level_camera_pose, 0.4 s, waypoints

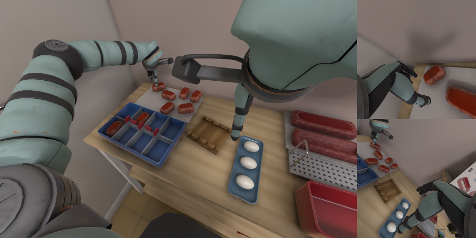R 103 189 177, 0 100 0, 43 0 90, 81, tips 13 -10 103, 18 89 104, 3 90 105. L -150 393 624, 0 100 -2, 47 -2 -88, 37, tips 13 -5 105, 12 -73 105, 5 -36 62. Base. Head 26 41. Camera 491, -4 74 67, 100 6 0
R526547294500600500543500590081t500500500i500500500m500500500 L463598406500600498547498412037t500500500i500500500m500500500 B500500500 E500500

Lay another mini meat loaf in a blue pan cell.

L465607418500600500534500406038
